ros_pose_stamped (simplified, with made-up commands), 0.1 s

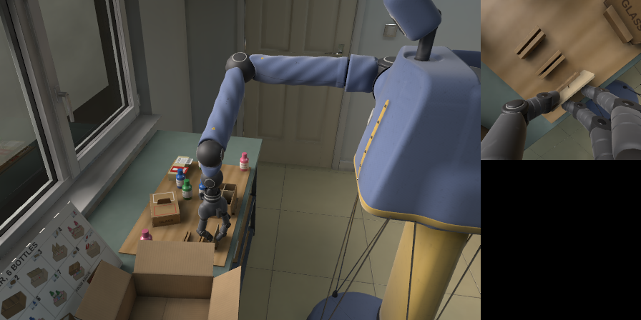R 671 127 67, 1 0 -100, -72 -69 -1, 20, tips 0 -13 176, 15 46 178, -15 12 177. Base. Camera 396 1185 1060, 14 -84 -52, -99 -17 1
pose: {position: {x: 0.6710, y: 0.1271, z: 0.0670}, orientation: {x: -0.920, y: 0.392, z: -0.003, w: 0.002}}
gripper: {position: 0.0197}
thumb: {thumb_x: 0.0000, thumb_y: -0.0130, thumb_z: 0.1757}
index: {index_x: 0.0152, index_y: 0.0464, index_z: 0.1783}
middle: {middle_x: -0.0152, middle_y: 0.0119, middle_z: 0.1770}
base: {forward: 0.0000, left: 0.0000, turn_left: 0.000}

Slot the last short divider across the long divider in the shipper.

pose: {position: {x: 0.6712, y: 0.1271, z: 0.0671}, orientation: {x: -0.920, y: 0.392, z: -0.003, w: 0.002}}
gripper: {position: 0.0122}
thumb: {thumb_x: 0.0000, thumb_y: -0.0077, thumb_z: 0.1747}
index: {index_x: 0.0152, index_y: 0.0470, index_z: 0.1783}
middle: {middle_x: -0.0152, middle_y: 0.0066, middle_z: 0.1756}
